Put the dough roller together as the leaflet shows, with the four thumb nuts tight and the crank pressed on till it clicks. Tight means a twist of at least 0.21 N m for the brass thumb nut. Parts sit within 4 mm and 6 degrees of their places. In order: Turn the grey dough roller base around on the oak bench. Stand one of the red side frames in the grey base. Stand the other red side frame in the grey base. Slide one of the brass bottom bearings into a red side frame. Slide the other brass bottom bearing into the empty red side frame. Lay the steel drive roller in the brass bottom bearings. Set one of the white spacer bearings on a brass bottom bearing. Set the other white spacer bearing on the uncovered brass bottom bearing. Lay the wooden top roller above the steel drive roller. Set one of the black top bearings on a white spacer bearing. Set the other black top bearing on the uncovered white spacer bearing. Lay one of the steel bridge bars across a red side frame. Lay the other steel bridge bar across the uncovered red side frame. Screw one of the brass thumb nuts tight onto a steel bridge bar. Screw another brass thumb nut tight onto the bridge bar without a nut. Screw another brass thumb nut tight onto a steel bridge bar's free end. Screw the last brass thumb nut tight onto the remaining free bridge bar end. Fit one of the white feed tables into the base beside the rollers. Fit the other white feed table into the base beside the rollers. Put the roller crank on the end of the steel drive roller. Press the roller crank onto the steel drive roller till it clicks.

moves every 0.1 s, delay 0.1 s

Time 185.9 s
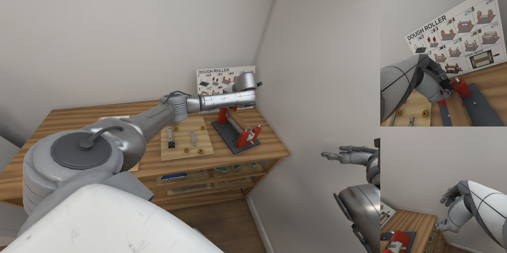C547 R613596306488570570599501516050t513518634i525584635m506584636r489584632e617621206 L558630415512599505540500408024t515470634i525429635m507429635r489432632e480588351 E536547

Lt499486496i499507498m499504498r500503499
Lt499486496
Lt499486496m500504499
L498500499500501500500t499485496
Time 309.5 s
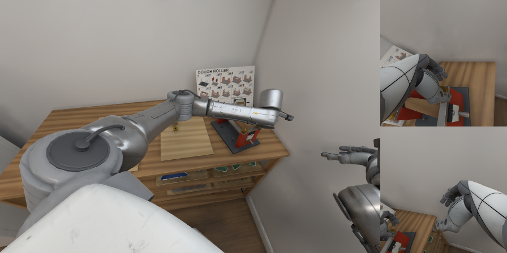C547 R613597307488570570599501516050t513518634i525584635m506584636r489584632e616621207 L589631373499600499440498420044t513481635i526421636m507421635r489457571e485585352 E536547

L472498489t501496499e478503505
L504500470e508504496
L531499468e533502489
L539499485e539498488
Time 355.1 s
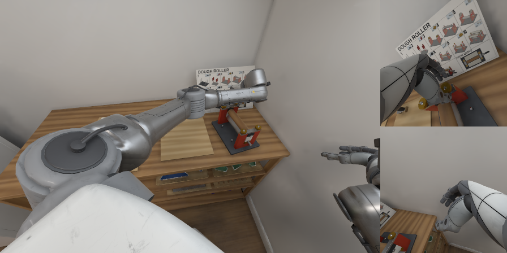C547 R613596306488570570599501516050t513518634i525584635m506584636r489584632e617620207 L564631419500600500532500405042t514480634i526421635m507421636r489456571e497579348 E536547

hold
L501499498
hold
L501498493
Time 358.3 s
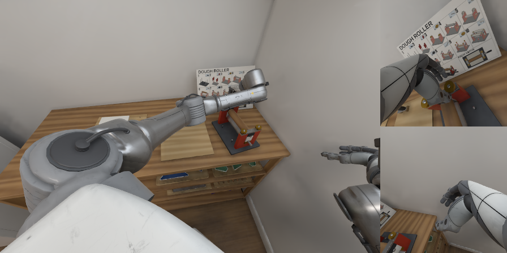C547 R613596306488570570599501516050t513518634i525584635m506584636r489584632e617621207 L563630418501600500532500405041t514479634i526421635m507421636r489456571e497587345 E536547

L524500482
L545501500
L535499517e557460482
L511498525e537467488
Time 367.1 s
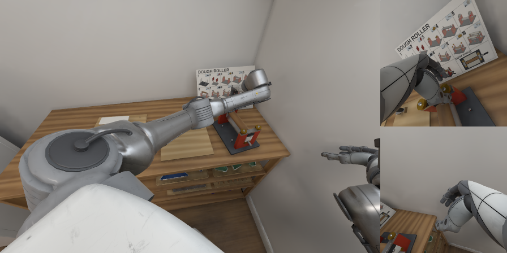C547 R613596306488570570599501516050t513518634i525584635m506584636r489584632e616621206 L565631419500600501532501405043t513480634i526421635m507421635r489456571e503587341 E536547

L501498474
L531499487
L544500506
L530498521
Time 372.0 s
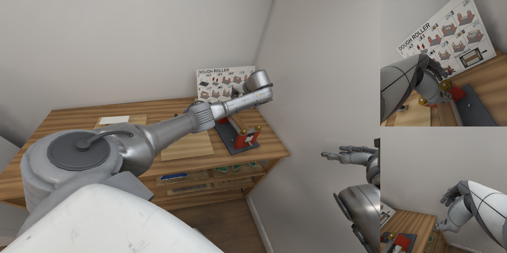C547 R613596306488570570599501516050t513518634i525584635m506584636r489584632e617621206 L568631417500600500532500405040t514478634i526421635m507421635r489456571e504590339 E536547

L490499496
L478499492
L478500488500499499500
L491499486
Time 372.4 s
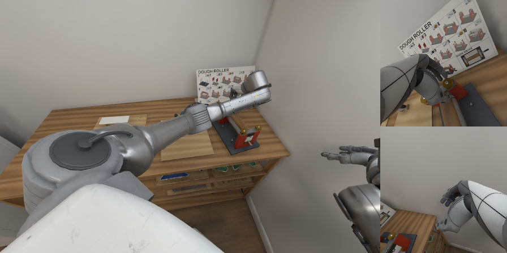C547 R613596306488570570599501516050t513518634i525584635m506584636r489584632e617621206 L565631415500600500531500405040t514478634i526421635m507421635r489456571e499594340 E536547

L517500493500500500500
L541500505e548462490
L536499518i500501500e550450492
L513497526i500505499e535457495
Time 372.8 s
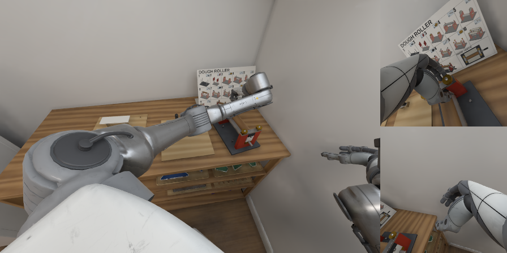C547 R614596307488571570599501516050t513518634i525584635m506584636r489584632e618621206 L570631414500600500532500405044t514478634i526417636m506419635r489456571e506591338 E536547

L485497518i500501500e499492505
L466497502e467527511
L456499490
L471499480
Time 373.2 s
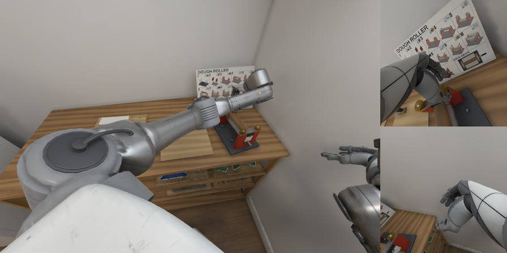C547 R613597306488570570599501516050t513518634i525584635m506584636r489584632e616621207 L568631420500600500532500405041t514479634i526421636m507421635r489456571e505587340 E536547

L496499473
L527500484
L544500503
L533498519
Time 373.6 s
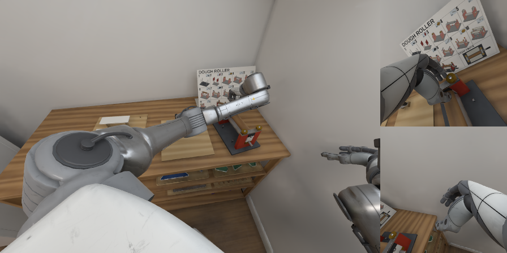C547 R614596306488571570599501516050t513518634i525584635m506584636r489584632e618621206 L566631413501600501532501405042t514478634i525418636m507421635r489456571e501595339 E536547

L508497525
L481498514
L466497497
L467499488
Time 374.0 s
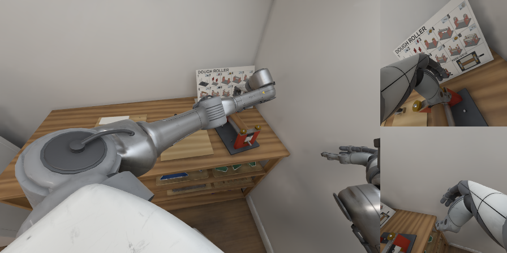C547 R613597306488570570599501516050t513518634i525584635m506584636r489584632e616621207 L571631421500600500532500405040t514478634i526421636m507421635r489456571e510583338 E536547

L489499490
L509499492
L512499495
hold
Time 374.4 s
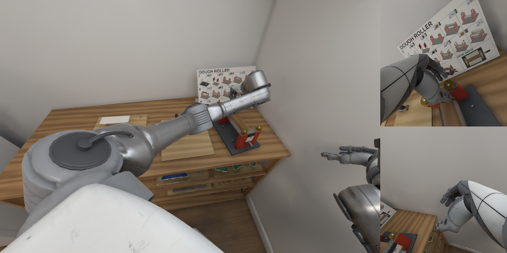C547 R614596306488571570599501516050t513518634i525584635m506584636r489584632e618621206 L567631417501600501532500405040t514478634i526421636m507421635r489456571e504592339 E536547

hold
hold
hold
L499500500i500502500
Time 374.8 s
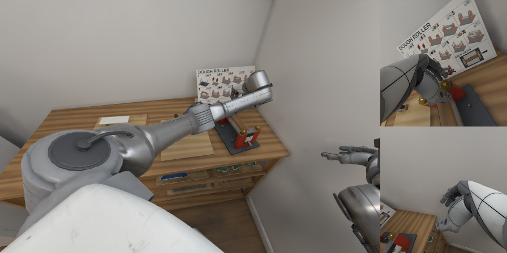C547 R613596306488570570599501516050t513518634i525584635m506584636r489584632e617621206 L568631416500600501532500405040t514478634i526421636m507421635r489456571e504591339 E536547

Lt501496500i500505500m500504500
Li500506500
L499499500t501496500i500506500m500504500
L498499500t501496500i500506500m500504500
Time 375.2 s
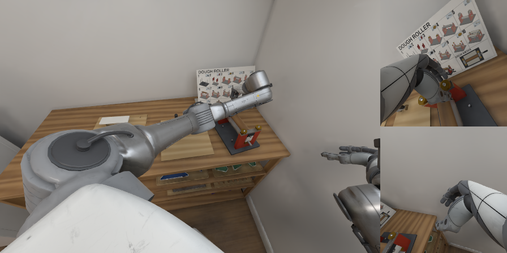C547 R613596306488570570599501516050t513518634i525584635m506584636r489584632e617621206 L568631417500600500532500405034t514475634i526426636m507424635r489456571e504591339 E536547

Li500506499m500504500
Lt501497500i500506499m500504500
Lt501497500i500501499m500504500
Lt500499500m500504500
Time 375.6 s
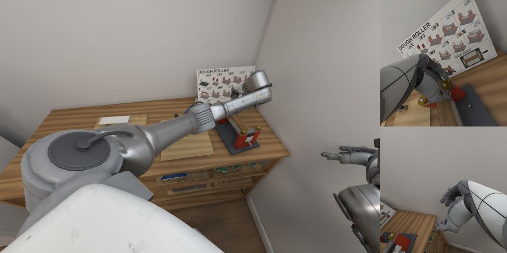C547 R613596306488570570599501516050t513518634i525584635m506584636r489584632e617621206 L568631417500600501532500405024t515471634i526431635m507429635r489456571e504591339 E536547

Lm500499500
Lt501484496i498509498m500507497r500500499
Lt503470490i497516496m499514494r500500497
Lt503468488i497517494m499515493
Lt503468487i497518493m499515493r500500497
L498498499499500500500t504464484i497520492m500517492r500500497
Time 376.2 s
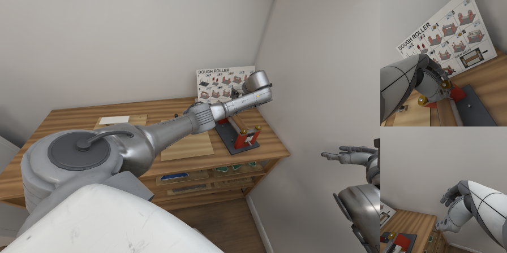C547 R613596306488570570599501516050t513518634i525584635m506584636r489584632e617621206 L568631417500600501532500405020t515468634i525432635m506432635r489456568e504591339 E536547

L498498499499501500500t504460481i497522491m500519491r500500497
L498498499500506500500t505458480i496523491m500520491r500500497
L498498499501511500500t505458480i496523491r500499497
L498499499500515500500t505459480m500521490r500499497
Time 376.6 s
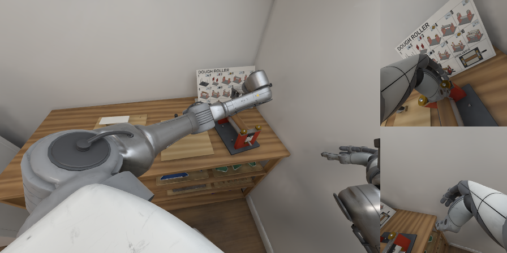C547 R613596306488570570599501516050t513518634i525584635m506584636r489584632e617621206 L568631417500600500526500404019t516468634i525433635m506432635r489456564e501592339 E536547

L498499498500515500500t505458480r500499497
L498498499500515499500t504459480i495521491r500499498
L499498498500516500500t505458479r500499499
L499499498500516500500t505458479r500498499
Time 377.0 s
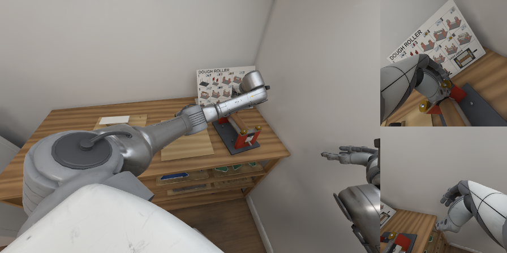C547 R613596306488570570599501516050t513518634i525584635m506584636r489584632e617621206 L568631417500600500509500400018t516468634i528434635m509432635r489455561e497595341 E536547

L499498498500516500500t505458479e486501507
L500498498499516499500t505458480
L500499498499516499500t505459480
L500499498500516500500t505459480
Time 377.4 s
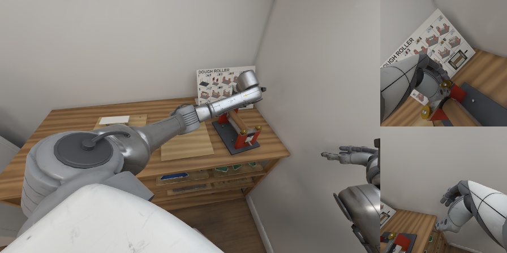C547 R614596306488570570599501516050t513518634i525584635m506584636r489584632e617621206 L568631417500600500485500401018t516467634i529434635m509432635r489453560e489597343 E536547

L500498498500516500500t505458480i493522491
L500498498500517500500t505458479
L499499498500517500500t506458479
L497499498499516500500t506458479
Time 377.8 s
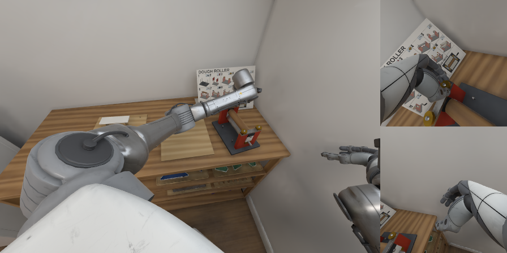C547 R613596306488570570599501516050t513518634i525584635m506584636r489584632e617621206 L568631417500600500466500406019t516468634i524433635m510431635r489453560e485597345 E536547

L497499498499515499500t506459480m496522489
L497499499500515499500t505459480i499524490
L497499499500516500500t505459479i499523490m496523488
L496499499499516500500t505459480i497522491
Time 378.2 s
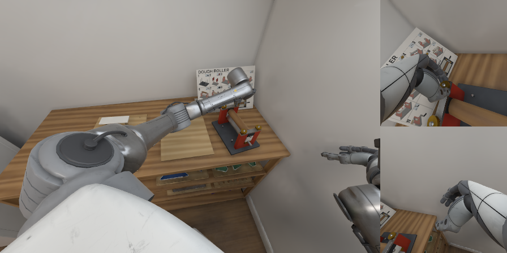C547 R613596306488570570599501516050t513518634i525584635m506584636r489584632e617621206 L568631416501600500447500415019t516467634i525434635m510430635r489453560e481597346 E536547

L496498500499515500500t505459480i495518493m496525488
L496498501500510500500t505460480i495516493m495526487
L494498503t505461481i497511495m492527487
L494498504500501500500t505462480m492527486
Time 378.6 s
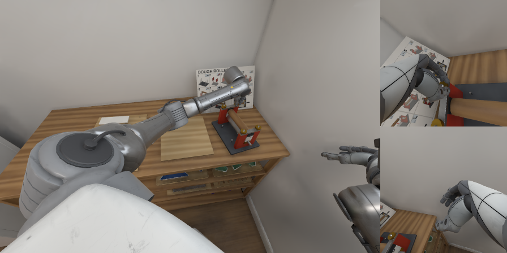C547 R613596306488570570599501516050t513518634i525584635m506584636r489584632e617621207 L568631416500600500432500427012t516464633i526442633m513430635r489453560e478596348 E536547

Lt505462481
Lt505463481i498509496
Lt505463481
Lt504468485i498506497m495525487
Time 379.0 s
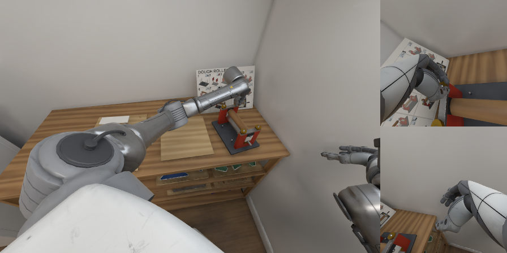C547 R613596307488570570599501516050t513518634i525584635m506584636r489584632e617621207 L569631416501600500430500428011t516463633i525443632m510430635r489453560e478596349 E536547

L492499505t501486495i499502499m497511496
Lt500501500i500499500m501500500
Lm503500500
L492499506t500501500i500499500m501500500
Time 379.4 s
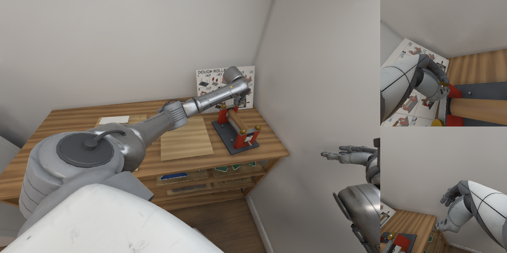C547 R613596307488570570599501516050t513518634i525584635m506584636r489584632e616621207 L569631416501600500430500428014t516465633i525441633m509428636r489453560e478596349 E536547

Li500499500m501501500
Lt500500499i500499499m501499499
L494499504500493501500t499505500i500493500m500496499r500501502
L494499505500486501500t498509500i500486501m499492498r500503506
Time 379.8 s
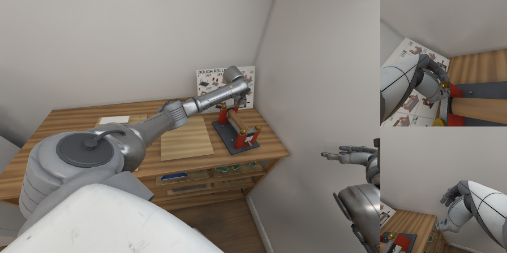C547 R613596307488570570599501516050t513518634i525584635m506584636r489584632e617621207 L568631416500600500432500426023t515469633i527435633m511425636r489453561e479596348 E536547

L494499504500482500500t498512501i499483502m497491499r500503507
L496499502500482500500t499507501i498486501m497496500r500502507
L498498500501482501500t500502501i499496501m498501501r500501505
L499498500501482501500i500502500m499503500
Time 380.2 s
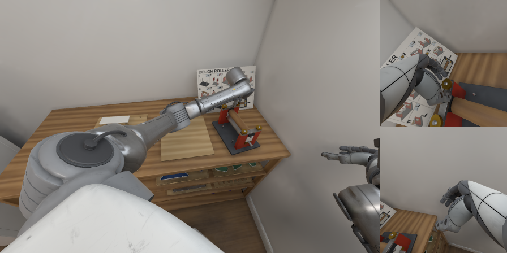C547 R614596306488571570599501516050t513518634i525584635m506584636r489584632e617621206 L567631417501600499450500413045t514479634i525418635m508418635r489457569e481597346 E536547

L499499500500482501500m499503500r500500502
L498499501500483500500e514495497
L497499501501483500500
L497499501501483501500
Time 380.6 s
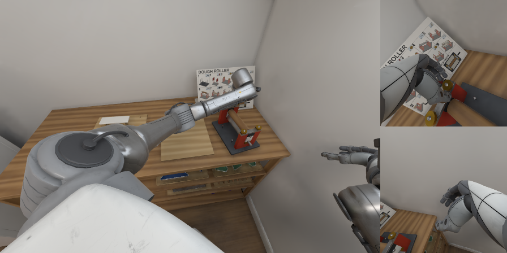C547 R613596306488570570599501516050t513518634i525584635m506584636r489584632e617621206 L567631418500600500473500404041t514478634i526421635m507421635r489457571e486597345 E536547

L498498500500488501500
hold
L499499499500499500500
hold
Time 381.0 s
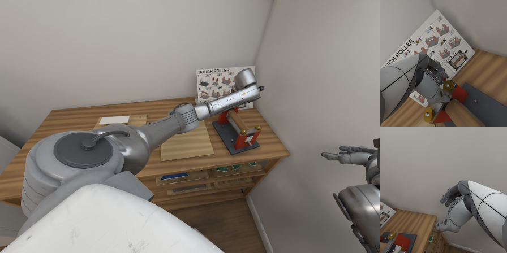C547 R613596306488570570599501516050t513518634i525584635m506584636r489584632e617621206 L566631418499600500487500401041t514478634i526421635m506421635r489457571e490596344 E536547

Lt500499500
L501500497t501496500i500503500m500504500
L504501494500501499500t501495500i500504500
L504501494t501495500i500504500m500505500
Lt501495500i500504500m500504500
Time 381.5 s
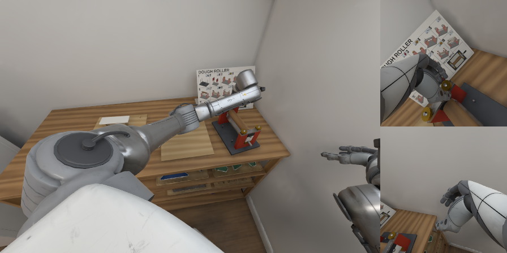C547 R613596306488570570599501516050t513518634i525584635m506584636r489584632e617621206 L568631417500600500486500401032t515473634i526424635m506425635r489457571e490597343 E536547

Lt501496500i500504500m500504500
Lt501496500i500504500m500504500
Lt501496500i500504500m500504500
Lt500501500i500504500m501500500
